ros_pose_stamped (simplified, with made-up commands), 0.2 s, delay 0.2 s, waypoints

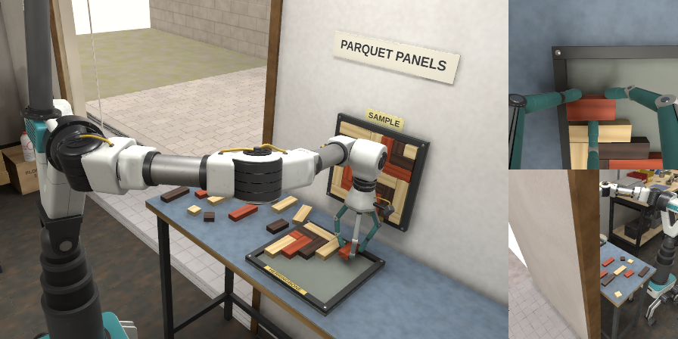R 670 -487 46, 0 -1 -100, -94 35 0, 42, tips 0 -26 199, 23 12 199, -26 15 200. Base. Camera -162 -1114 797, 53 71 -46, 81 -58 5
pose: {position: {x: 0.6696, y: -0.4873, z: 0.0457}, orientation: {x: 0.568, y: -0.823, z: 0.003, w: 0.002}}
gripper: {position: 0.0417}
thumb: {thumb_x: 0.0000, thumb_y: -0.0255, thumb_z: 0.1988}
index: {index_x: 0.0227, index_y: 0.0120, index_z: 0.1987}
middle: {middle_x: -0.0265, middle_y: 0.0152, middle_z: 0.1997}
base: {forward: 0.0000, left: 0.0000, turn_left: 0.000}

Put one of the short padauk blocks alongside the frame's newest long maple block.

pose: {position: {x: 0.6724, y: -0.4868, z: 0.0277}, orientation: {x: 0.564, y: -0.826, z: 0.003, w: 0.002}}
gripper: {position: 0.0272}
thumb: {thumb_x: 0.0000, thumb_y: -0.0237, thumb_z: 0.1978}
index: {index_x: 0.0187, index_y: 0.0126, index_z: 0.1982}
middle: {middle_x: -0.0205, middle_y: 0.0102, middle_z: 0.1977}
base: {forward: 0.0000, left: -0.0001, turn_left: 0.000}
